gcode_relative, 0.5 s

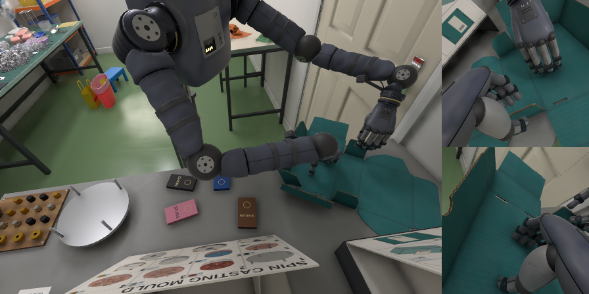R 520 -7 17, 1 1 -100, 14 99 1, 64, tips 16 5 124, 21 84 125, 4 85 125, -12 87 122, -28 89 109. L 618 115 78, -14 -1 -99, -8 100 0, 27, tips 15 -26 124, 21 -68 125, 4 -67 125, -12 -68 122, -27 -70 109. Base. Camera 528 -569 634, -42 56 -71, 85 53 -9

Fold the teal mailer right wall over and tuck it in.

T1 G91 G1 X0.0 Y0.0 Z0.0 A0.0 B0.0 C0.0 S60.6
T1 M100 (thumb) 0.1 -2.5 -0.2
T1 M100 (index) -0.8 2.0 -0.2
T1 M100 (middle) 0.6 1.0 -0.4
T2 G91 G1 X0.2 Y0.7 Z-20.4 A0.0 B0.0 C0.0 S12.5
T2 M100 (thumb) 0.2 -4.9 0.1
T2 M100 (index) 0.0 6.8 0.0
T2 M100 (middle) 0.0 7.3 0.1
T2 M100 (ring) 0.0 7.4 0.0
T2 M100 (little) -0.1 7.1 0.0
